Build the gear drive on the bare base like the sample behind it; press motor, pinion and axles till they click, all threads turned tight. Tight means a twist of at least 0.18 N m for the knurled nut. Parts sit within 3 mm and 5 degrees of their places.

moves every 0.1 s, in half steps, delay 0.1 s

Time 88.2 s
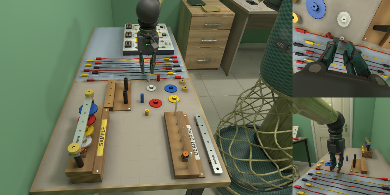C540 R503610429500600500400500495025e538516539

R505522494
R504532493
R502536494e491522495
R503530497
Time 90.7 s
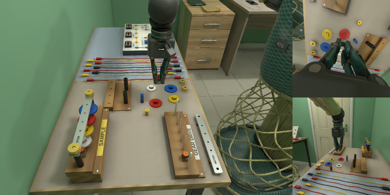C540 R514597388500600501400500495012e528507501

R528488399e491494407
R528490399e493496407
R527490398e498498405
R527494398e500502405
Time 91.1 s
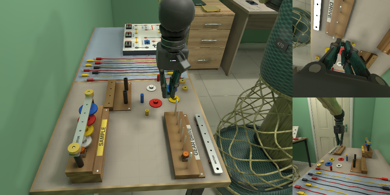C540 R520594366500600501400500496012e527506479

R527498401e503504407
R525502407e507506413
R522506420e508508424
R517508439e507510441
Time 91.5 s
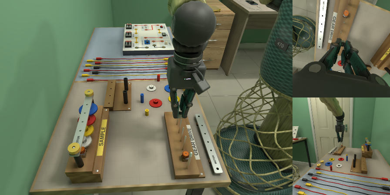C540 R526594344500600501400500495012e528507459

R510510462
R506512479
R502510491
R500506497
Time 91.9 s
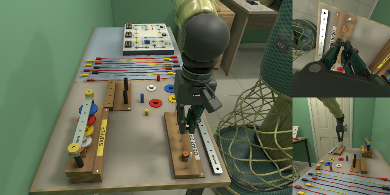C540 R528596336500600501400500495012e529509453

R500502500
hold
hold
R500504500
R500508500498498499500
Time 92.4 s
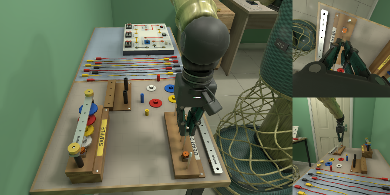C540 R528597336500600500400500495012e529509453

R500508500
R500506500500500500500
R502506501
R502506501
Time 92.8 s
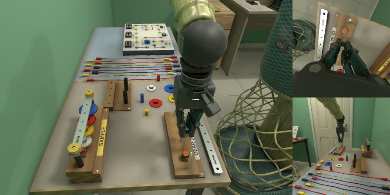C540 R528599336500600500400500495012e528510453

hold
hold
hold
R501512498
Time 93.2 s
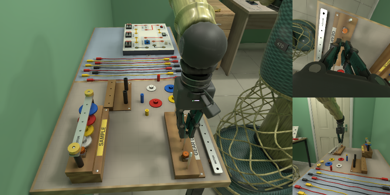C540 R528599337500600500400500495012e528510453

R500524497e495518493
R500536497
R500540500
R502542501
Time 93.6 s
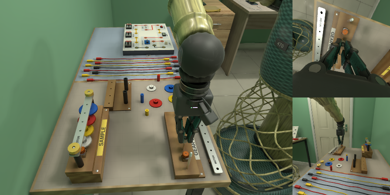C540 R528606336500600500400500495012e527514452

R500538500e494524495
R500532500
R500524500
R500512500
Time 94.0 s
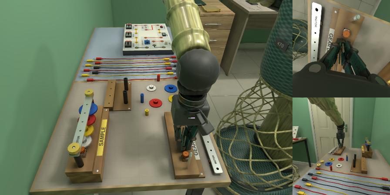C540 R528614336500600500400500495012e526518451

R500504500500500500511
hold
hold
hold
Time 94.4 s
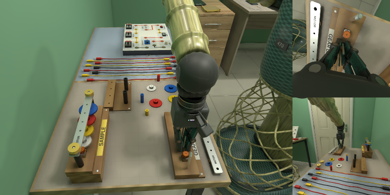C540 R528614336500600500400500495012e526518451

hold
hold
hold
hold
R500484500
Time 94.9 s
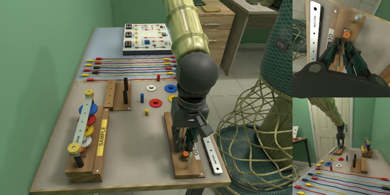C540 R528614336500600500400500495023e526518451

R500466500
R501440498e505474509
R503424500e507468514
R500424503e508464512
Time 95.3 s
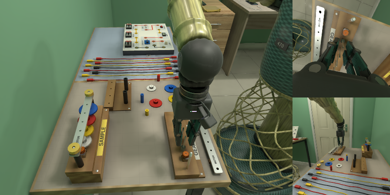C540 R528602336500600500400500495023e528512453

R496438507500498500503e507470514
R484464523500494500503e500484526
R470490543500490500500e493498543
R454512566500484500500e486512561
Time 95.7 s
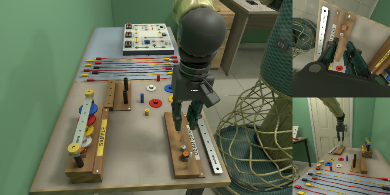C540 R524594341500600500400500491026e528508459

R447526581501480498500e483522574
R443532585501480498500e484526577
R443534583500480500500e488524575
R444536581500478500500e490526572
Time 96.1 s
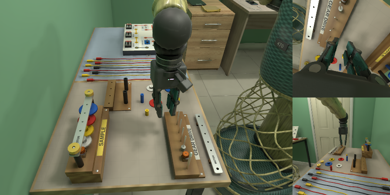C540 R512600359501600500403501475026e524513476

R447536578502480501500e493526569
R456532567502484501500e496522556
R467526550500488500500e497520544
R480520530500492500500
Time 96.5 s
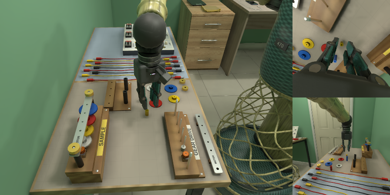C540 R502607374501600500407501463026e523518489

R489516517502496501500
R496512505502498501500
R500506500
R500502500
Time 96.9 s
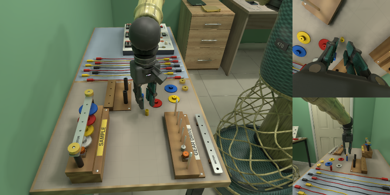C540 R501610376500600500408500461026e523520490

hold
hold
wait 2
R501510498
R501522498
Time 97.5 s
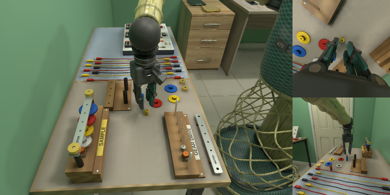C540 R500610377500600500408500461026e523520490

R501534498
R501538498e494526498
R501532498
R500520500
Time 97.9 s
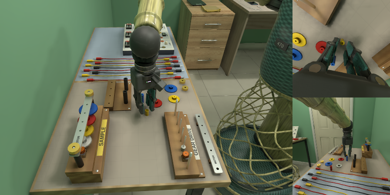C540 R501618376500600500408501461026e522524489

R500508500
R502504501
hold
R500500500500500500474
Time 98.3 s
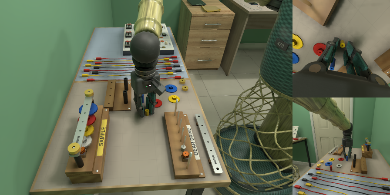C540 R501620376500600500408500461026e522525489

hold
hold
hold
hold
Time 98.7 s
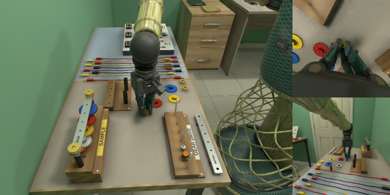C540 R501620376500600500408500461011e522525489

hold
R503488497
R508476491500502500500
R520458475500508500500
R534444458500512500500e506470474
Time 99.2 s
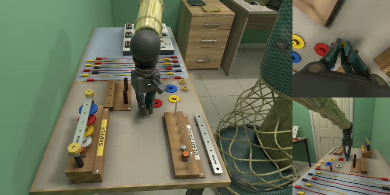C540 R502616375500600500407500462011e522521487

R546440447500516500500e506468461
R549442440500518500500e508464452
R552444436500520500500e510464446
R554448433500520500500e511466442
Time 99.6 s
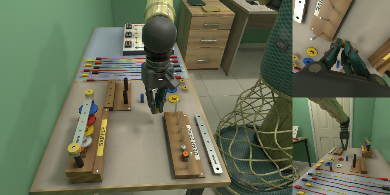C540 R512603363500600500403500475011e524513477

R554456433500520500500e512470440
R552466436498520499500e513476443
R544482446498518499500e510484449
R534494458500514500500e507492459
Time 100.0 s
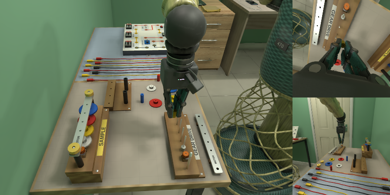C540 R523594349500600500401500490011e527508465

R520508475e503502474
R509514489498502499500
R503512497
R500506500
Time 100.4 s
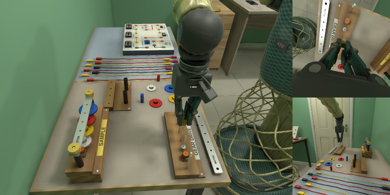C540 R527596344500600500400500495011e527508461

R500502500
hold
hold
R500504500
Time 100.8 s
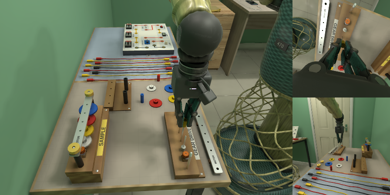C540 R527597344500600500400500495011e527509461

R500508500
R500510500
R500508500
R503506500
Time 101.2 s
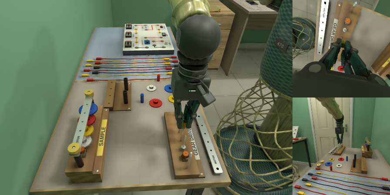C540 R527599344500600500400500495011e527509461

R503504500
R500502500
hold
hold
hold
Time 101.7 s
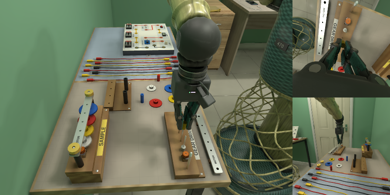C540 R527599344500600500400500495011e527509461

R500512500
R500524500
R500534500e495518493
R500540500502502501500e494524492
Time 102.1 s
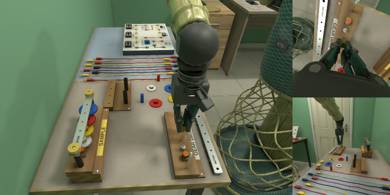C540 R527604344500600500400500495011e526512460

R500542500
R500540500500500500500
R500532500
R500524500
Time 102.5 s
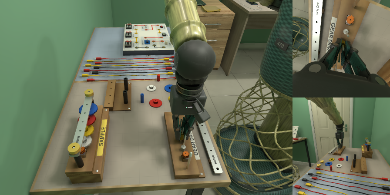C540 R527612344500600500400500495011e525516458

R500514500
R500506500500500500512
hold
hold
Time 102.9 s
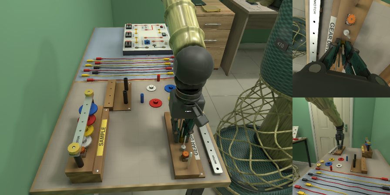C540 R527615344500600500400500495023e525517458

hold
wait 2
R502484501e500496503
R503466500e502488507
R500438500e507472511
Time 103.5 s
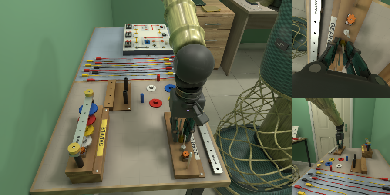C540 R527611344500600500400500495023e525515459

R500420500e511458512
R500416503e511458514
R500430510e508466519
R495452535e504474539
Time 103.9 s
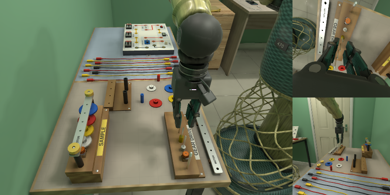C540 R527594345500600500400500495023e528507462

R491476562e499482561
R488496588e496492584
R485508601e497498596
R486518605e499506600
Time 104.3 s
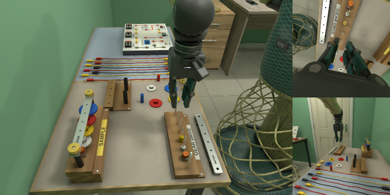C540 R525592363500600500400500495023e527504480

R485520604e503506598
R485522604e506510598
R485524604e510512596
R485524604e514512597
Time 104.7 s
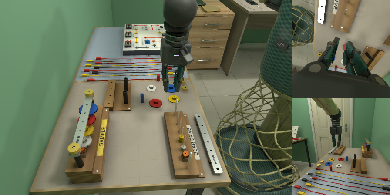C540 R521597386500600500400500495023e528506502

R485524604e518514595
R486526602502500501500e521516595
R486526602e523518591
R486526600e528518590
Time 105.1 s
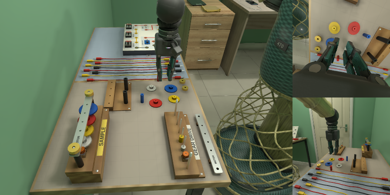C540 R518602409500600500400500495023e533510524

R487526595e530520584
R488524581e527518571
R491520565e523516555
R493518541
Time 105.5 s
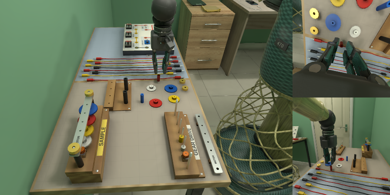C540 R515608427500600500400500495023e539514540

R496514520
R499508507
R502506501
hold
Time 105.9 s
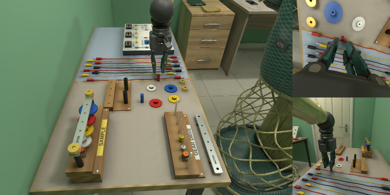C540 R515610430500600500400500495023e540515542

hold
hold
R501512496
R502522491
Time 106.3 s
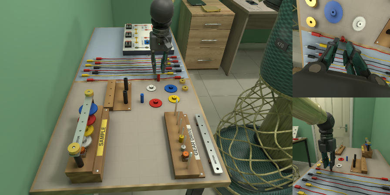C540 R515611430500600500400500495023e540516542

R501524493
R500520497
R500512500
hold
